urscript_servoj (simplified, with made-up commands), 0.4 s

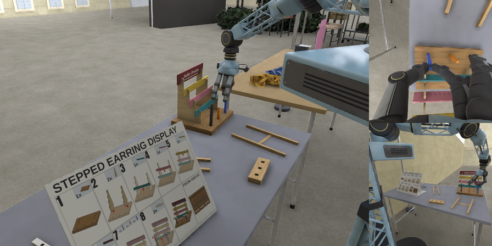R joints 27 86 43 52 -48 60 -116, 907 -129 137, -6 6 -100, -59 80 8, 1, tips 0 -14 175, 30 100 175, 0 10 177, -30 106 172. Torso joints 794. Base. Camera -296 690 662, 81 -39 -44, -43 -90 1
servoj([0.4626, 1.5033, 0.7431, 0.8991, -0.8434, 1.0541, -2.0306])
rq_move(253)
set_thumb([0.000, -0.014, 0.175])
set_index([0.030, 0.100, 0.175])
set_middle([0.000, 0.010, 0.177])
set_ring([-0.030, 0.106, 0.172])
set_torso([0.794])
set_base([0.000, 0.000, 0.0000])

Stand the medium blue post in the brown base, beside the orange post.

servoj([0.4551, 1.5218, 0.7383, 0.8784, -0.8438, 1.0488, -2.0370])
rq_move(255)
set_thumb([0.000, 0.006, 0.165])
set_middle([0.000, -0.022, 0.159])
set_ring([-0.030, 0.105, 0.172])
set_base([0.000, 0.000, 0.0002])
